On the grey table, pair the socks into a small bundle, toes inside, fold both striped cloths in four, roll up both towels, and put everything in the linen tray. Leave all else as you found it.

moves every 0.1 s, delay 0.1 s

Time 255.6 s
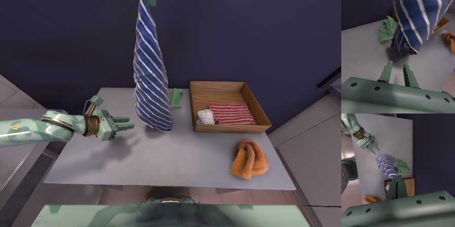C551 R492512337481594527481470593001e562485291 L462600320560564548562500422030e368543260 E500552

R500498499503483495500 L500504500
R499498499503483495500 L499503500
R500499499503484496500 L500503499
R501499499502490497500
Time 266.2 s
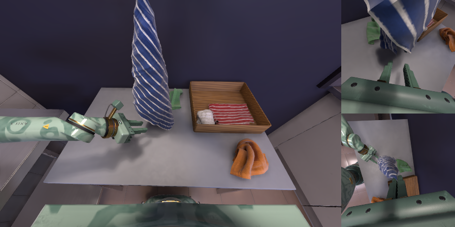C551 R492507337482595526495472596001e560484289 L475606318561567542557500418030e375546275 E500552

R500496499504484495500 L504499497
R500497499504485496500 L504498498499500501500
R501497500503485496500 L503498499499501501500
R501498500502485496500 L502499499499501501500
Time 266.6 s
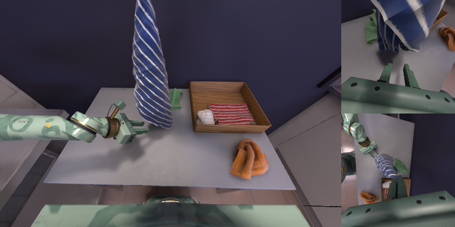C551 R492506337482594527472468591001e559483288 L476605318560569541557500418030e377546277 E500552

R500499499502490497500 L501499499
hold
R500499499500500500500
hold
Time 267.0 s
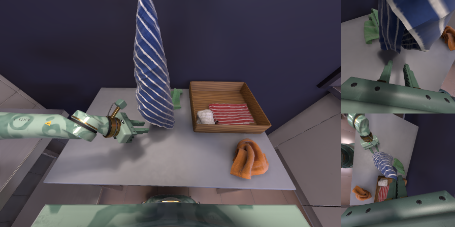C551 R492505337482595527460468586001e559483288 L477605317560569540556500417030e377545277 E500552

hold
hold
hold
hold
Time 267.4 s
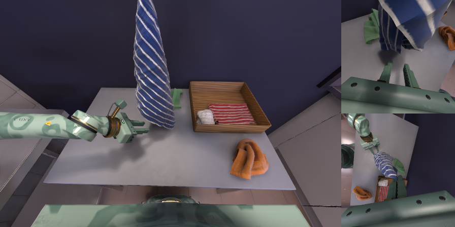C551 R492505337482595527461468586001e559483288 L477605317560569540556500417030e377545277 E500552

hold
hold
hold
hold
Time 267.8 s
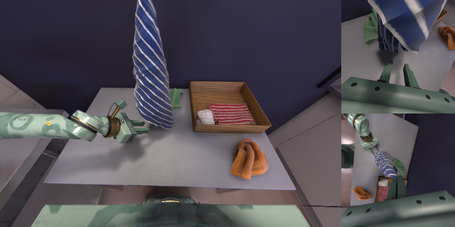C551 R492505337482595527461468586001e559483288 L477605317560569540556500417030e377545277 E500552

hold
hold
hold
hold
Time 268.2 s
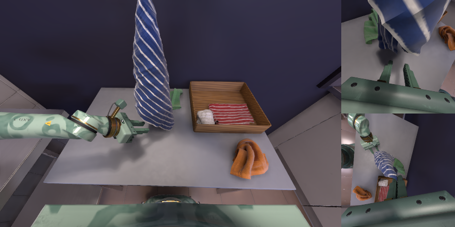C551 R492505337482595527461468586001e559483288 L477605317560569540556500417030e377545277 E500552

hold
hold
hold
hold
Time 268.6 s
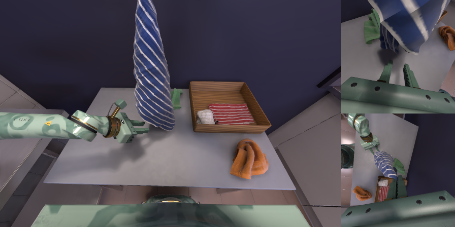C551 R492505337482595527461468586001e559483288 L477605317560569540556500417030e377545277 E500552

hold
hold
hold
hold
hold
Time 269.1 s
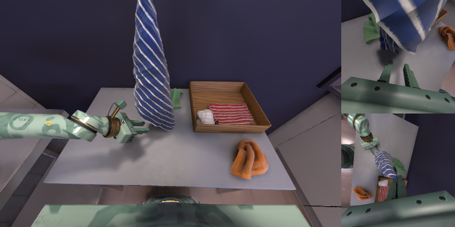C551 R492505337482595527461468586001e559483288 L477605317560569540556500417030e377545277 E500552

hold
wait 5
L509504500
L517509501
L523513502
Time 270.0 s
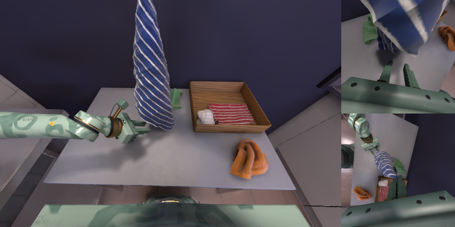C551 R492505337482595527461468586001e559483288 L479606318560569540556500417030e378546279 E500552

L525514502
L526514502
L525514502e523515520
L523513502
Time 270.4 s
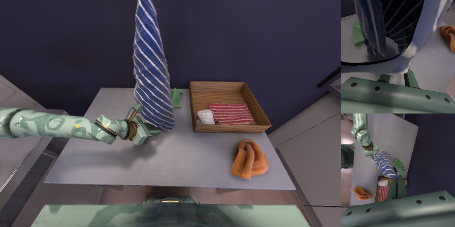C551 R492505337482595527461468586001e559483288 L490612319560569540556499417030e386553287 E500552

L519512503
L514511504
R500499499 L510510504
L508509504
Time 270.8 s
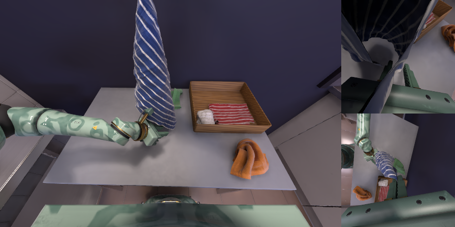C551 R492505337482595527461468586001e559483288 L497617320560569540556499417030e394558293 E500552

L507509505
L506508506
L505507506
L505506505
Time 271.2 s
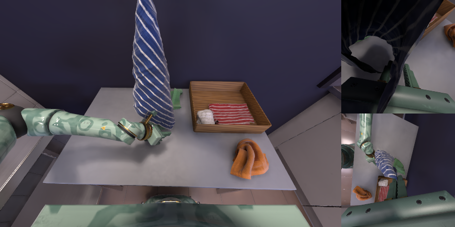C551 R492505337482595527461468586001e559483288 L500621323560569540557499418030e398561294 E500552

L504505504
hold
L501500500
hold
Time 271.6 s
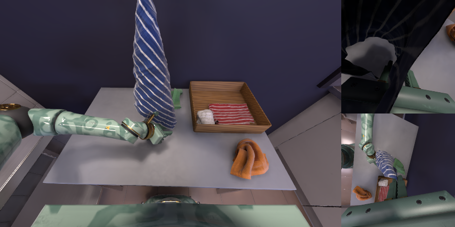C551 R492505337482595527461468586001e559483288 L501623324560569540557499418030e400563295 E500552

hold
hold
hold
L500500500500500501490
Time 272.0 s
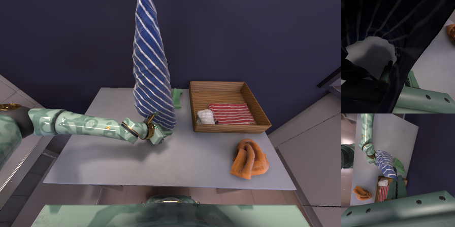C551 R492505337482595527461468586001e559483288 L501623324560569540557499418030e400563295 E500552

hold
hold
L500499499501500500490
hold
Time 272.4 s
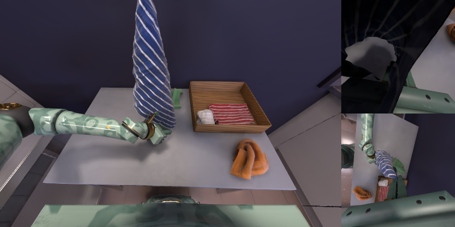C551 R492505337482595527461468586001e559483288 L501623324559570540557500418010e400562296 E500552

hold
L500500500500500500490
hold
hold
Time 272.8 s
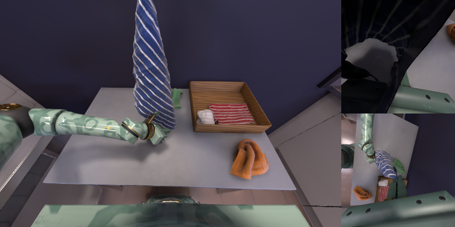C551 R492505337482595527461468586001e559483288 L501623324559569541557500418002e400563295 E500552

hold
hold
hold
hold
hold
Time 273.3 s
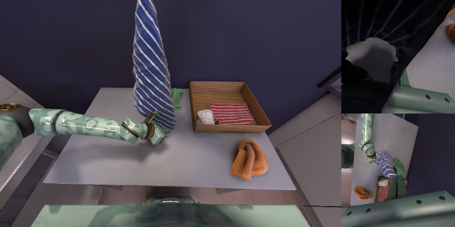C551 R492505337482595527461468586001e559483288 L501623324559569541556500417002e400563295 E500552

hold
hold
hold
R503502496499501501500 L490496497500501501500
R506505493499502502500 L480493496500503502500
